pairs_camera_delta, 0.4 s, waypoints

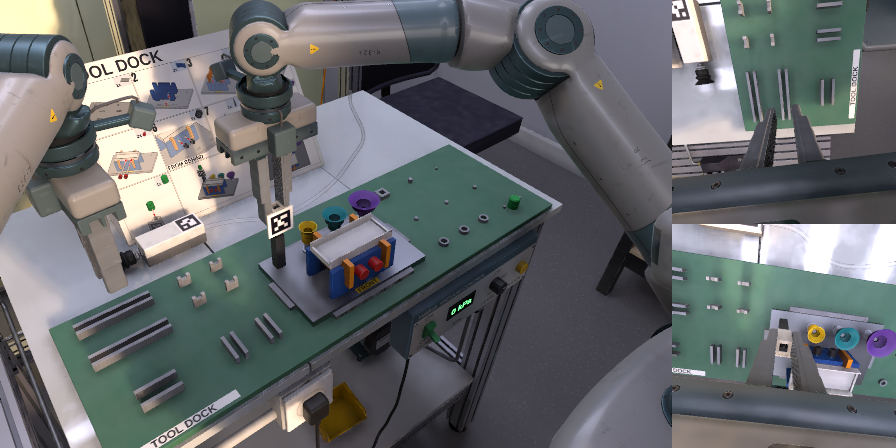R -91 -19 780, -1 76 65, 79 -39 47, 19. L -278 61 646, -2 76 65, 66 50 -56, 22. Base. Camera 1485, 2 -76 -65

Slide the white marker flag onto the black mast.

R: position x=-1 y=+8 z=+7 grip=-19 | L: position x=+0 y=+0 z=+0 | base forward=+0 left=+0 turn_left=+0.0
